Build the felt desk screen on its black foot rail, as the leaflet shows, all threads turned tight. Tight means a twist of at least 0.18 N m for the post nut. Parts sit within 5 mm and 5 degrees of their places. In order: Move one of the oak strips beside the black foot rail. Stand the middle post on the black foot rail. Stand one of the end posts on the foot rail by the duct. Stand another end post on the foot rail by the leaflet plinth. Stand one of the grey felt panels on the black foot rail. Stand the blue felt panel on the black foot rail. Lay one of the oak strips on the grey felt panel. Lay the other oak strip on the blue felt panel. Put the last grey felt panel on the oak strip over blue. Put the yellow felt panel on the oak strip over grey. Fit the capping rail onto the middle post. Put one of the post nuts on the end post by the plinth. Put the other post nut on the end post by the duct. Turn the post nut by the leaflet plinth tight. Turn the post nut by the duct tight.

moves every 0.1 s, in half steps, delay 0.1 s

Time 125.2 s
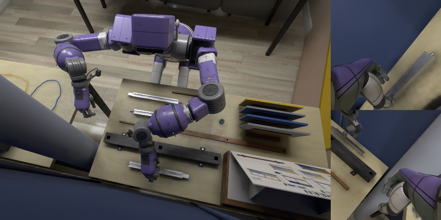C565 R405696339500600500494500400024t515527624i523566625m506567625r490540566e366674421 L481710272537593493520499598041t515481624i523425625m506425625r490460566e537651328

L502528498498502500500
L502538498
L500536500
L500530500
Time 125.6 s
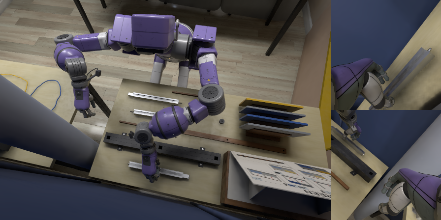C565 R405696339500600500494500400024t515527624i523566625m506567625r490540566e366674421 L481716272537593492521500598041t515481624i523425625m506425625r490460566e538654327

L500524500
L500512500
hold
hold
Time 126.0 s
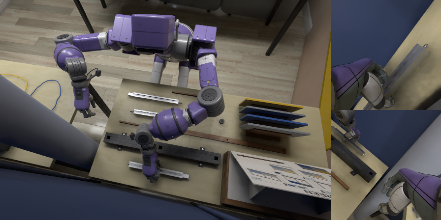C565 R405696339500600500494500400024t515527624i523566625m506567625r490540566e366674421 L481719272537593492521501598041t515481624i523425625m506425625r490460566e537656327

hold
Lt500497500i501502500m500502500
Lt500492500i501507500m500508500
Lt500488500i500511500m500512500
Li500511500
Lt501493499i499503500m500503499r500500499
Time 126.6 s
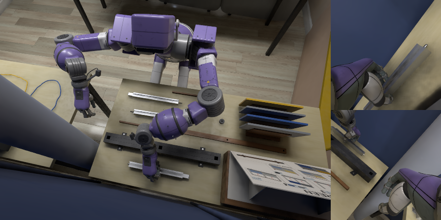C565 R405696339500600500494500400024t515527624i523566625m506567625r490540566e366674421 L481719272537593491521501598025t515473624i524432625m506434625r490460566e538656327

Lt502482494i499507498m499507497r500500497
L500500500t503470487i498512495m499513493
L500484500t503474490r500500497e503486504
L502466500501500504500t502480493i499512497m500513495r500500497e507474505
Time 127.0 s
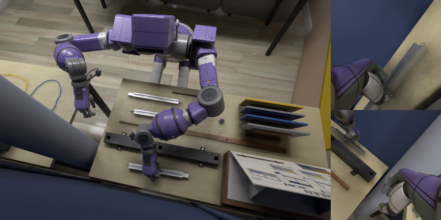C565 R405696339500600500494500400024t515527624i523566625m506567625r490540566e366674421 L481719272537593492521500598018t516468623i523434625m506435625r490460564e538656327

L504448501502500514500t501479493i499513497m500514495
L509442507504502526500t501480492i499511497m500512495r500500497
L514436514505502534500t501478492i499511497m499512495r500500497
L519436520505502538500
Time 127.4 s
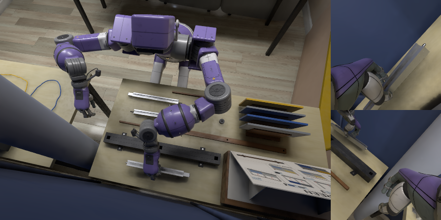C565 R405696339500600500494500400024t515527624i523566625m506567625r490540566e366674421 L482709273525597493522501598018t516469624i523435625m507436625r490460560e543652328

L521438523505502538500t501477491m499512495r500499497
L522444527507502537500t501478492
L520444528507500537500t501480493i499510497m500511496e576496526
L520446528507500537500i499509497r500499499e570500527
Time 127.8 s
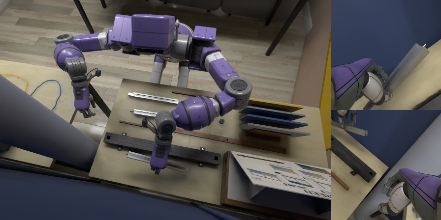C565 R405696339500600500494500400024t515527624i523566625m506567625r490540566e366674421 L485697278497600497522503597018t515469624i524435625m506436625r490459557e561650332

R500500500 L516450526507500537500t500481493e562504526
L515454524509500537500t500482494m499510496r500498499
L513454522509502537500t501483494i499508498
L511456521509502537500
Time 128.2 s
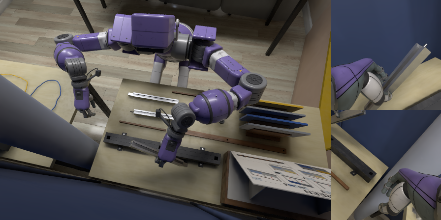C565 R405696339500600500494500400024t515527624i523566625m506567625r490540566e366674422 L488686284470595502521504598019t515469624i524435625m507435625r490457556e574651337

L509460521509500537500i499507498
L509462521509500539500
L507466519509502537500
L505468520511502537500
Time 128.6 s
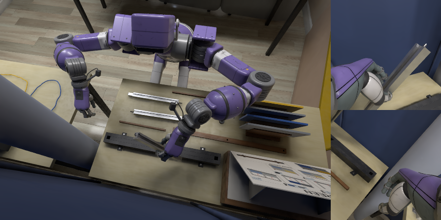C565 R405696339500600500494500400024t515527624i523566625m506567625r490540566e366674422 L489677288446583508521504598019t515469623i524435625m506435625r490457556e584655342

L503474520511500537500
L501478520511500537500e531518522
L499486520509500537500e532518526
L497492521509500537500
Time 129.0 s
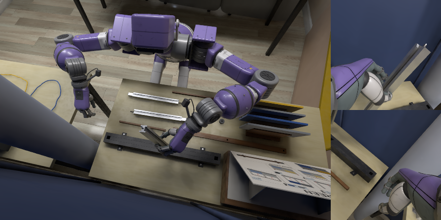C565 R405696339500600500494500400024t515527624i523566625m506567625r490540566e366674421 L488671293425565514520502598019t515469623i524435625m506435625r490457556e591660347

L496504517511500535500
L498514512511502533500
L499518508508502529500
L501518504505500520500
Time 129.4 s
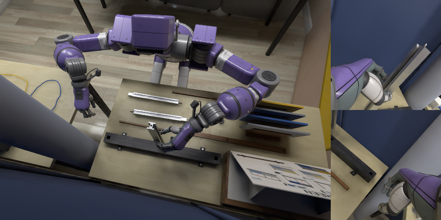C565 R405696339500600500494500400024t515527624i523566625m506567625r490540566e366674421 L487672296412543519521500598019t515469623i524435625m506435625r490457556e596665351

L500512502503500510500
hold
hold
hold
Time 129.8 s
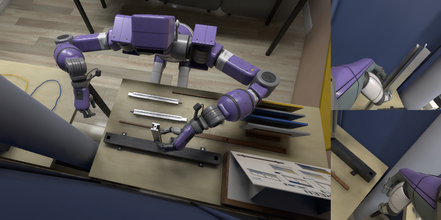C565 R405696339500600500494500400024t515527624i523566625m506567625r490540566e366674421 L487673297409537519521499598019t515469623i524435625m506435625r490457556e598668352

Li499508498r500504502
hold
L500500500
Lr500502501
hold
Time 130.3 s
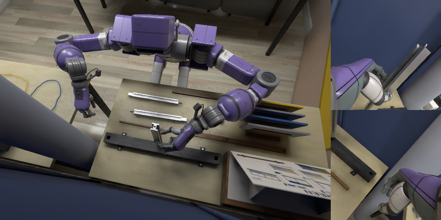C565 R405696339500600500494500400024t515527624i523566625m506567625r490540566e366674421 L487674297409537520521499598019t515469623i524435625m506435625r490462558e597668352

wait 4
L500510500498494500500
L500516502498492498500
L500512502498494500500
hold
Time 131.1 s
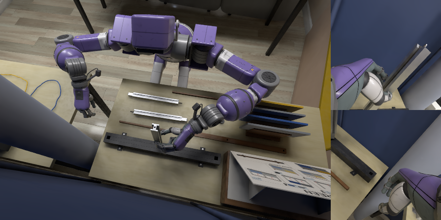C565 R405696339500600500494500400024t515527624i523566625m506567625r490540566e366674421 L487675297409538516518500598019t515469623i524435625m506435625r490462558e598668353

hold
hold
L500500498500506498500
L499500496500512498500
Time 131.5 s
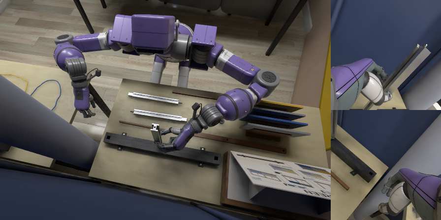C565 R405696339500600500494500400024t515527624i523566625m506567625r490540566e366674421 L487676297408537515517501599019t515469623i524435625m506435625r490462558e598669353

L499502496502512500500
L500502498502512500500
Le495496497
hold
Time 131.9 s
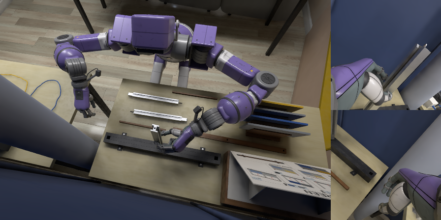C565 R405696339500600500494500400024t515527624i523566625m506567625r490540566e366674421 L487676296410538523525500597019t515469623i524435625m506435625r490462558e597670352

hold
L500502498500500500500
hold
hold
